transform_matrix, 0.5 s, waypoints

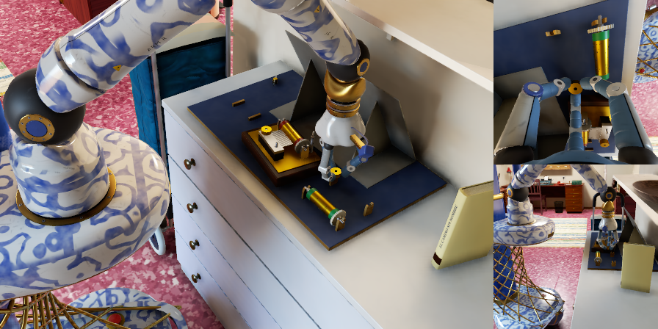R 561 39 76, 5 -2 -100, -93 36 -5, 17, tips 0 -17 145, 14 8 145, -14 8 145. Base. Camera 175 -707 801, 20 73 -66, 97 -24 3
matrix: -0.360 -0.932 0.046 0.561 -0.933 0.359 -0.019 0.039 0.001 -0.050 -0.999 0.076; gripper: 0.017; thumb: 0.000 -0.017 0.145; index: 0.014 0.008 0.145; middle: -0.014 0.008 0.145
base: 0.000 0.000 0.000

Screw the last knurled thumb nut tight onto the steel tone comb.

matrix: 0.078 -0.997 0.009 0.485 -0.997 -0.078 -0.003 0.127 0.004 -0.009 -1.000 0.108; gripper: 0.003; thumb: 0.000 -0.007 0.141; index: 0.001 0.001 0.138; middle: 0.000 0.000 0.138
base: 0.001 0.000 0.000
